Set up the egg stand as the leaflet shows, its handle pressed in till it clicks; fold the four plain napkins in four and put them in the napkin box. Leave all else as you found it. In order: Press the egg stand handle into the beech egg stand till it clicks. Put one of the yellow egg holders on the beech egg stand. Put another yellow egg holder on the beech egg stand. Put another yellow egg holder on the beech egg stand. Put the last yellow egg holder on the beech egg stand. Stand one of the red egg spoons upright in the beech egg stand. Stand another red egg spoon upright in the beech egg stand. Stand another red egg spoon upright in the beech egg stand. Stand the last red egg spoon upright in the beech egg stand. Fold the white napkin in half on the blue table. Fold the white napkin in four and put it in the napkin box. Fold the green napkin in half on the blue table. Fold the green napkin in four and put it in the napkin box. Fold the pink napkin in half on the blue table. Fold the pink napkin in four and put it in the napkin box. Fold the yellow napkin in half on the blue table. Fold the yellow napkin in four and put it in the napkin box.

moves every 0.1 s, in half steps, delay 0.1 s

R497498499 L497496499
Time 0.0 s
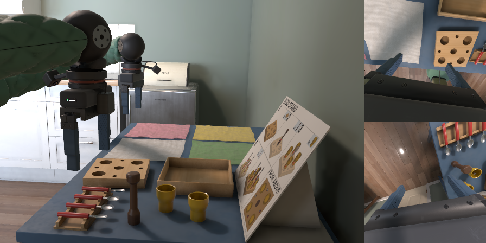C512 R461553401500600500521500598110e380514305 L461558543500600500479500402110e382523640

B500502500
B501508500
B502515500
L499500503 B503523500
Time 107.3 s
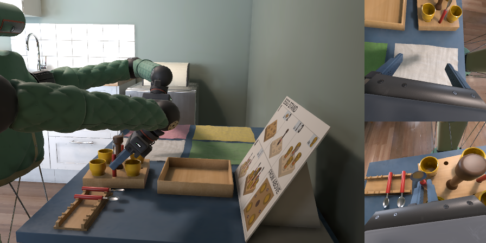C512 R452590490429571497495500600011e415526395 L475578569486582444403500525109e436532717

R497502499
R497500499
hold
hold
R497498499500500500510
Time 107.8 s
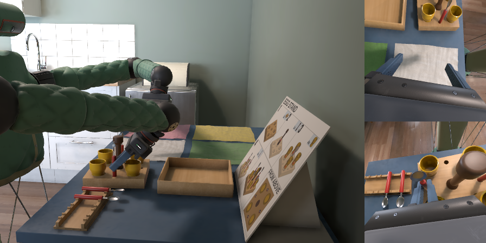C512 R452591490429571497495500600011e415526395 L475578569486582444403500525109e436532717

hold
hold
hold
hold
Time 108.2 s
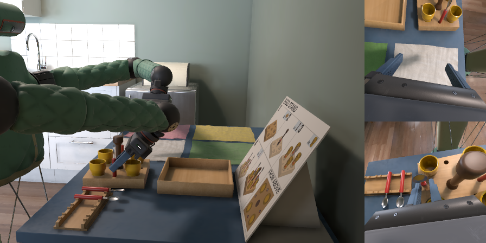C512 R452591490429571497495500600021e415526395 L475578569486582444403500525109e436532717

hold
hold
hold
hold
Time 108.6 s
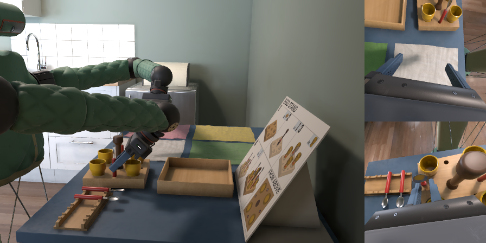C512 R452591490429571497495500600021e415526395 L475578569486582444403500525109e436532717

hold
hold
hold
hold
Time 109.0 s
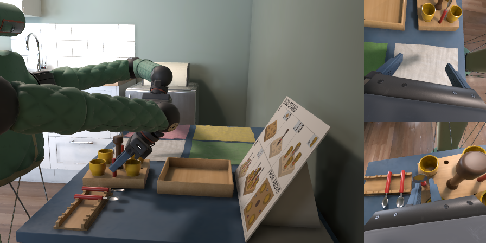C512 R452591490429571497495500600021e415526395 L475578569486582444403500525109e436532717

hold
hold
hold
hold
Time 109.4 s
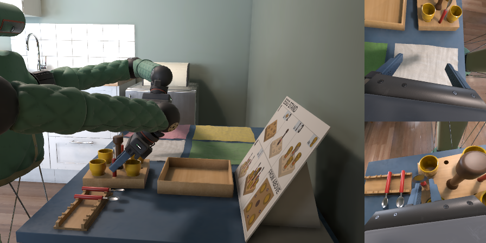C512 R452591490429571497495500600021e415526395 L475578569486582444403500525109e436532717

R506490499e510494510
R513480499500500500503
R525462500
R537450500e519468526
